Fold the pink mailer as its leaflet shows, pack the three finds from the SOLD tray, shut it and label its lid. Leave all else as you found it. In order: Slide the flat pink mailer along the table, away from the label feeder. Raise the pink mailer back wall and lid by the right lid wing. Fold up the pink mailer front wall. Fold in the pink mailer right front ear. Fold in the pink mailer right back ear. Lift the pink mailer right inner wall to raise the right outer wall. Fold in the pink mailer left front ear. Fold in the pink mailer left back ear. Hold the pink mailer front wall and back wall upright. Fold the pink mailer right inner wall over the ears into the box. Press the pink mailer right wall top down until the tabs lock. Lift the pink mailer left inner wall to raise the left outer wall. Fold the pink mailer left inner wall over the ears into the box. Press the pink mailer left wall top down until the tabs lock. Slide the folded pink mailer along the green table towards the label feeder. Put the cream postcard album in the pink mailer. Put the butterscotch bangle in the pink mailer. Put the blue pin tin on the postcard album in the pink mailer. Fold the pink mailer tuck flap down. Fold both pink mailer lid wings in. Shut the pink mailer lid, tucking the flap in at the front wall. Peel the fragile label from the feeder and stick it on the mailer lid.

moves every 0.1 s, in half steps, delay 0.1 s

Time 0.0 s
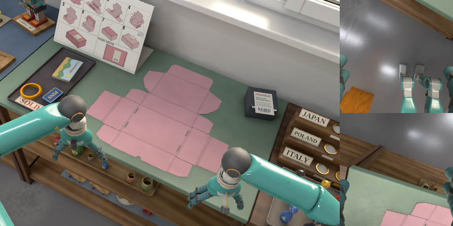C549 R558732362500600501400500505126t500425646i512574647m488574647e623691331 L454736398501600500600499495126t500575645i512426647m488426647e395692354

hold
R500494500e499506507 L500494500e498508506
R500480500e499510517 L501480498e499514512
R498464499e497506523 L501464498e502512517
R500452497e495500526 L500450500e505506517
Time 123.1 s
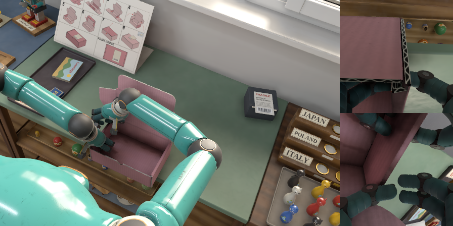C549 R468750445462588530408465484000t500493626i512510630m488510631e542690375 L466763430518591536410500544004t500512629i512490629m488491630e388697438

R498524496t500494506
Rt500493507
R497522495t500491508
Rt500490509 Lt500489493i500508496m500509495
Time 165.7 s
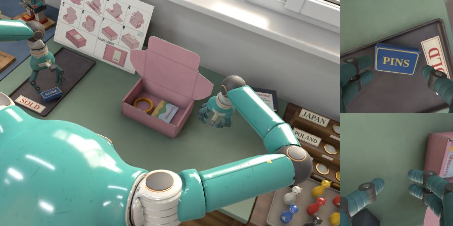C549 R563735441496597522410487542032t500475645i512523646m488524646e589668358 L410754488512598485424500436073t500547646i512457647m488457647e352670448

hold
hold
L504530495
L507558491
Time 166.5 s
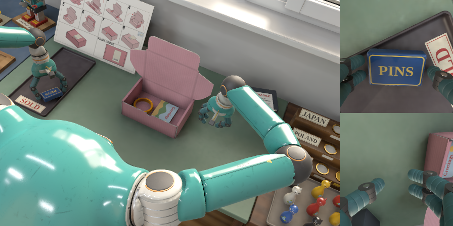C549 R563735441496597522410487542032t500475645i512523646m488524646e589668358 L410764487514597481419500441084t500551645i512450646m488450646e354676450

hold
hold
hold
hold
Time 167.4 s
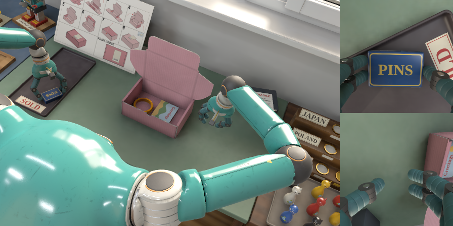C549 R563735441496597522410487542032t500475645i512523646m488524646e589668358 L410764487514597481419500441074t500545645i512454646m488455646e354676450

Lt500501500i500502500m500502500
Lt500490500i500506500m500508500
Lt500482498i500513499m500514499
Lt500481498i500515499m500515499
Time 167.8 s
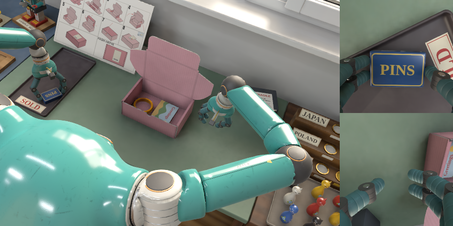C549 R563735441496597522410487542032t500475645i512523646m488524646e589668358 L410764487513597481419500441071t500545646i512457646m488457646e354676450

Lt500479497i500519498m500518498
Lt500479497m500519498
Lm500518498
L500494500
L500486500
L500476500505496504500
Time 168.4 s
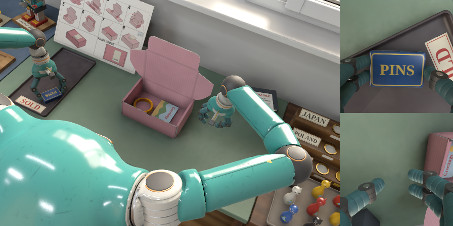C549 R563735441496597522410487542032t500475645i512523646m488524646e589668358 L410763487513597481419500441069t500545645i512458647m488459647e354676450

L501468498514490511500
L502460497520486516500
L502452497519484518500
L502462497514486514500
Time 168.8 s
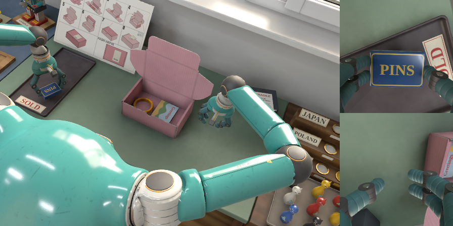C549 R563735441496597522410487542032t500475645i512523646m488524646e589668358 L411754487504600494425500434069t500545645i512458647m488459647e352669448

L503480500
L500496500
L499500502500500500500
hold
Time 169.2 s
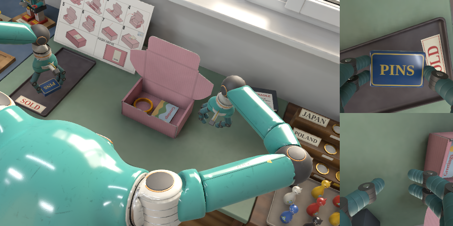C549 R563735441496598522410487542032t500475645i512523646m488524646e589668358 L411752487502600498427500431069t500545645i512458647m488459647e352668448

hold
L510478500498496499500
L518458499497490495500
L523448500495486493500
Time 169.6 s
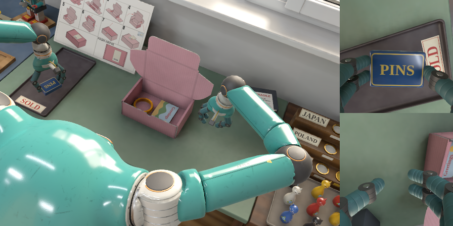C549 R563735441496598522410487542032t500475645i512523646m488524646e589668358 L412749487503600497429500430069t500545645i512458647m488459647e352668448

L527452498495486493500
L554468499497488495500
L584488500497488495500e546514539
L601494501497488495500
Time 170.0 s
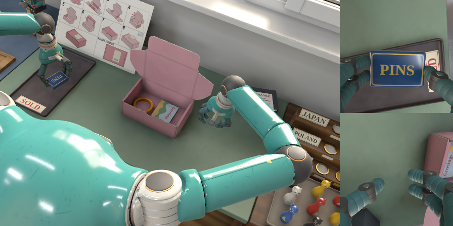C549 R563735441496598522410487542032t500475645i512523646m488524646e589668358 L424741486508600494437501422069t500545645i512458647m488459647e357668452

L601494501497488495500
L598498498497490495500
L600494500497490495500
L599494497497490495500
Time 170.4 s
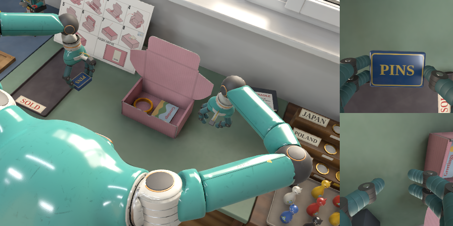C549 R563735441496598522410487542032t500475645i512523646m488524646e589668358 L443739486512599492443500418069t500545645i512458647m488459647e367672459

L602496494497490495500
L600500490498492496500e577514528
L598500483e578510524
L597500480500498497500e581510520
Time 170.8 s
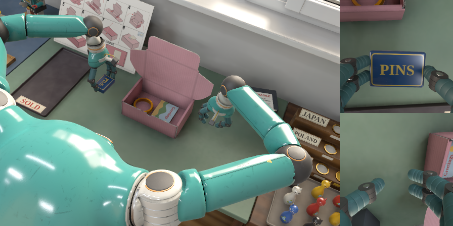C549 R563735441496598522410487542032t500475645i512523646m488524646e589668358 L468739483515598491448500414069t500545645i512458647m488459647e388677467

L599500478500496497500
L597502480
L599500481500498497500
L597502480498496499500
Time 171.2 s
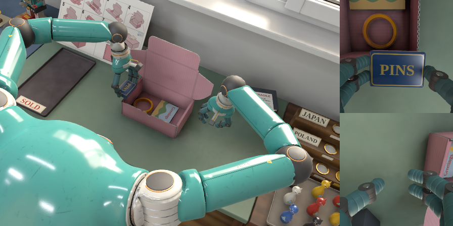C549 R563735441496597522410487542032t500475645i512523646m488524646e589669358 L490739479516598490450500413069t500545645i512458647m488459647e407679469

L597500480498496499500
L597500480500496497500e592500486
L597504480
L583520482
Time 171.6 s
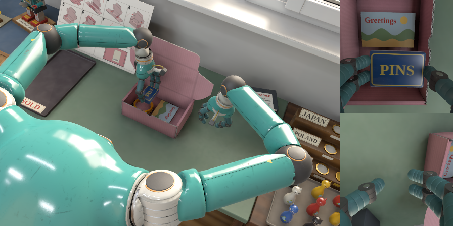C549 R563735441496597522410487542032t500475645i512523646m488524646e589668358 L508739475517598490453499412069t500545645i512458647m488459647e422680467

L565540485
L539550493
L515556497
L503560500
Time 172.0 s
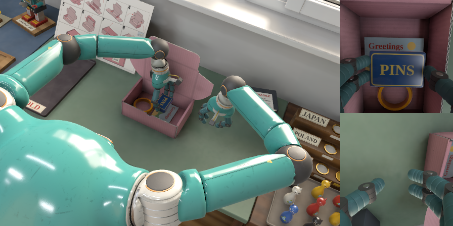C549 R563735441496598522410487542032t500475645i512523646m488524646e589668358 L521750472518598490453499412069t500545645i512458647m488459647e437686461

L502558501
L503546500
L501530498
L500518500
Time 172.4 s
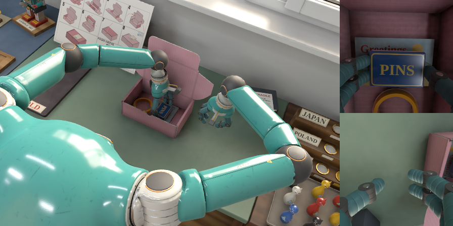C549 R563735441496597522410487542032t500475645i512523646m488524646e589668358 L521759472518598490453499412069t500545645i512458647m488459647e439691460

L500512500
L500508500
hold
hold
Lt500489499i500509499m500509499
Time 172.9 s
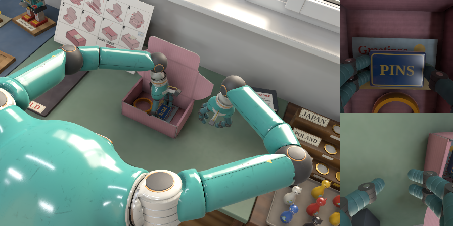C549 R563735441496597522410487542032t500475645i512523646m488524646e589668358 L521761472518598490453500412069t500545645i512458647m488459647e439693459

Lt500501500i500501500m500501500
Lt500501500i500498500m500498500
Lt500502500i500497500m500497500
Lt500503500i500496500m500496500
Lt500504500i500495500m500494500
Lt500503500m500493500
